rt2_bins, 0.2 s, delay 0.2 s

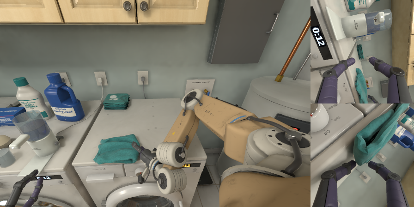R 409 -277 37, 92 -18 -35, 39 52 76, 26, tips 0 -22 146, 0 21 146. L 531 63 61, 77 -63 4, -12 -8 99, 31, tips 0 24 146, 0 -24 147. Base. Head -45 31. Camera 88 -64 499, 61 -60 -52, -70 -71 0

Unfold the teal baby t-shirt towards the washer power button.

0 139 125 139 122 129 134 197 128 128 128 128 128 128 128 128 128 128 128 128 192 128 128 128 128 128 128 128 128 128 128 128
